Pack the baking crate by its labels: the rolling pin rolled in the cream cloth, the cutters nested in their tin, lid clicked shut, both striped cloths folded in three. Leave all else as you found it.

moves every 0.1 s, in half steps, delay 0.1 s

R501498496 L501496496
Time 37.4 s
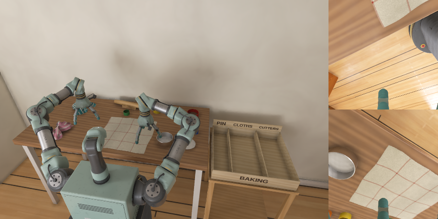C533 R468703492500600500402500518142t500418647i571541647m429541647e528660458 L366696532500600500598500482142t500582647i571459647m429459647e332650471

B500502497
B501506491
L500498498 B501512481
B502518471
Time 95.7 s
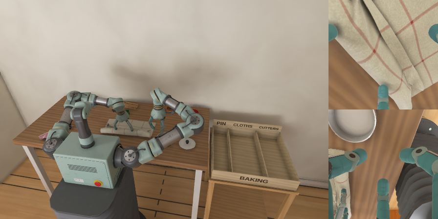C533 R486707515499600500449499414049t500468646i528516647m472516646e535665467 L421738562505597526517474595125t500570646i561465646m439465646e348669545

hold
hold
hold
L496498499
L494498499
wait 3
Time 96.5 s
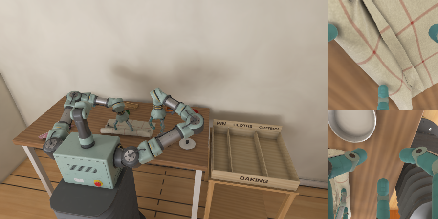C533 R486707515499600500449499414049t500468646i528516647m472516646e535665467 L420739562505597526517474595125t500570646i561465646m439465646e348670545

L498500500
L498502500
hold
L498500500
hold
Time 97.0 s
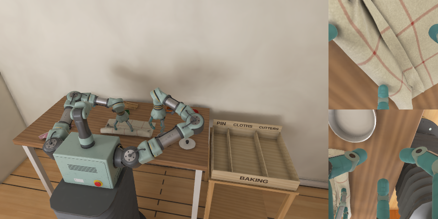C533 R486707514499600500449499414049t500468646i528516647m472516646e535665467 L420739562505597526517474595125t500570646i561465646m439465646e348670545

L498500500500500500500
hold
L498500500
L499498506
L501496515
L502496519
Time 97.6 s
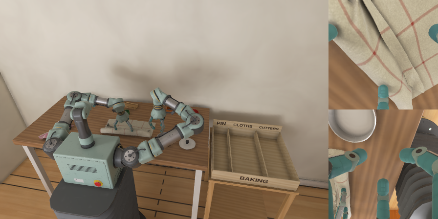C533 R486707514499600500449499414049t500468646i528516647m472516646e535665467 L420739563504597525517474595125t500570646i561465646m439465646e348670545

L503496521i499501501
L503498521
L503498523m500500501
L503498523
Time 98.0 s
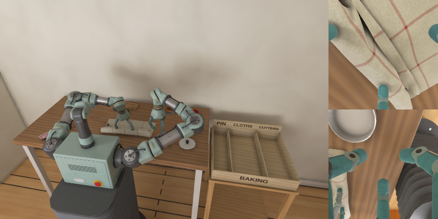C533 R486707514499600500449499414049t500468646i528516647m472516646e535665468 L421738566504597525517475595125t500570646i561465647m439465646e349670545

L503500521
L503500521
L503502521
L503502521
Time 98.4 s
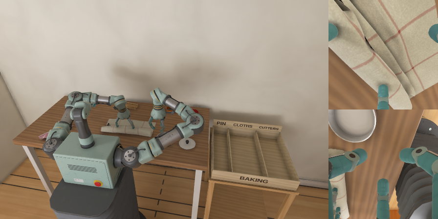C533 R486707514499600500449499414049t500468646i528516647m472516646e535665468 L422738570504597525517475595125t500570646i562465647m439465647e350671545

L501504521
L501504521m499500499
L501506521i500499499m499499499
L503506521
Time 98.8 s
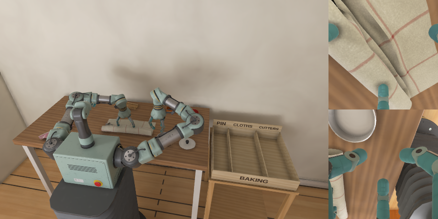C533 R486707514499600500449499414049t500468646i528516647m472516646e535665467 L422739574505597525517475595124t500570646i561466647m440466647e351672545

L502504519
L501502513
hold
hold
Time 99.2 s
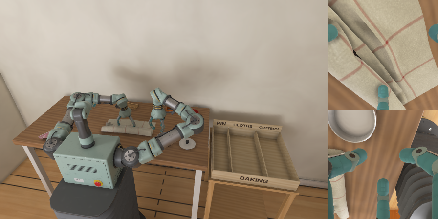C533 R486707515499600500449499414049t500468646i528516647m472516646e535665467 L423740578504597525517475595125t500570646i561465646m439465646e353673545

hold
hold
hold
hold
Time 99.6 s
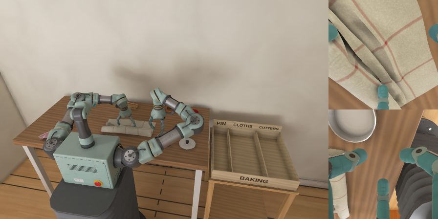C533 R486707514499600500449499414049t500468646i528516647m472516646e535665467 L423740578504597525517474595125t500570646i561465646m439465646e353673545

L499486496
L497476493
L495466486
L493468478
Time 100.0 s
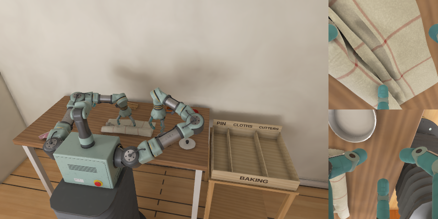C533 R486707515499600500449499414049t500468646i528516647m472516646e535665467 L423738578504597525517474595125t500570646i561465646m439465646e353672545

L490476465
L488488454
L488494448
L488498446
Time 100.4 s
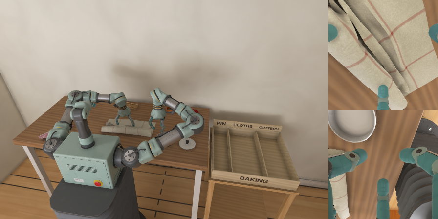C533 R486707514499600500449499414049t500468646i528516647m472516646e535665467 L422735572504597526517474595125t500570646i561465646m439465646e351669544

L489504450
L490514456
L492526473
L494536488
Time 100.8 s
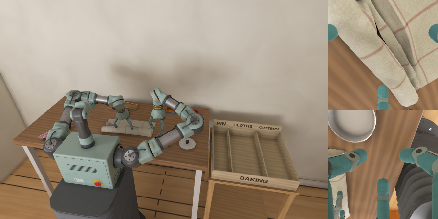C533 R486707514499600500449499414049t500468646i528516647m472516646e535665467 L421736564504597526517474595125t500570646i561465646m439465646e349668544

L497532503
L500522510
L501508515
L503498515
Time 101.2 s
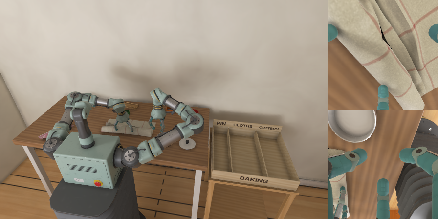C533 R486707515499600500449499414049t500468646i528516647m472516646e535665467 L421741564504597525517474595125t500570646i561464646m439465646e349671545

L503492515
L502490517i500501501
L502490519
L502492519
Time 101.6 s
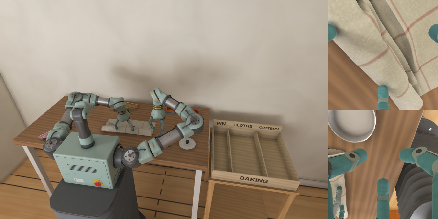C533 R486707514499600500449499414049t500468646i528516647m472516646e535665467 L421741567504597525517474595126t500570646i562464646m439465646e349672545

L502492519i499502501
L502494519m500501500
L501494521
L501496521i498502500
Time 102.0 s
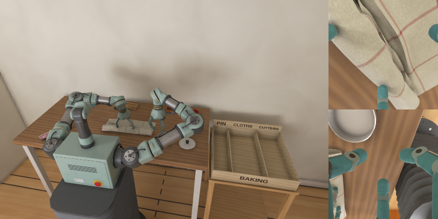C533 R486707514499600500449499414049t500468646i528516647m472516646e535665467 L422739570504597525517475595126t500570646i562464647m439464646e350671545

L501496521
L502498519i498502500
L502500519m500501501
L502500519
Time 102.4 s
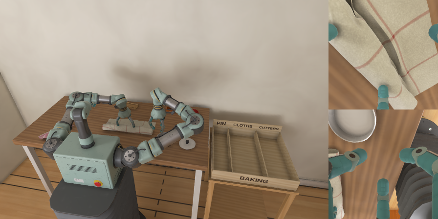C533 R486707514499600500449499414049t500468646i528516647m472516646e535665468 L422738574504597525517475595125t500570646i561465646m439465646e351671545

L503502521
L503504521
L503504521i498501501
L502506519
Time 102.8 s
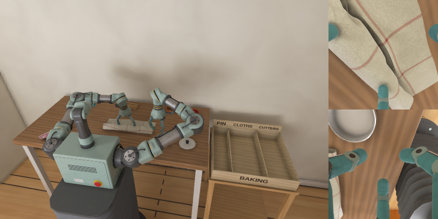C533 R486707514500600500449499414049t500468646i528516647m472516646e535665468 L423738578505597525517475595125t500570646i561465646m438464647e352672545

Li498501501
L499508506m501502500
hold
Lm502501501
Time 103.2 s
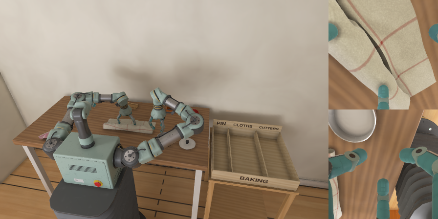C533 R486707514499600500449499414049t500468646i528516647m472516646e535665468 L424738580505597525517475595125t500570646i561465647m438465646e354672545

Lm502501501
Li497500501
hold
L498508501
L500508508m503501501
L501508515i497500501
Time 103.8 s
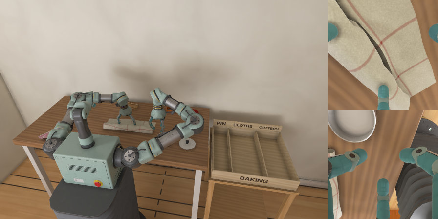C533 R486707514499600500449499414049t500468646i528516647m472516646e535665468 L424738580505597525517475595125t500570646i561465647m438465646e354672545

L502510519
L502510519
L500510516
L501506513
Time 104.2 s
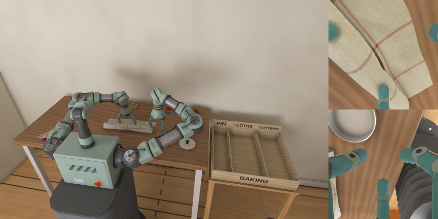C533 R486707514499600500449499414049t500468646i528516647m472516646e535665468 L424738583505597525517475595125t500570646i561466647m438466647e355673545

L498498508
L498488500i497498500m504499500
L496478489i497498500m503498500
L495474478i500499499
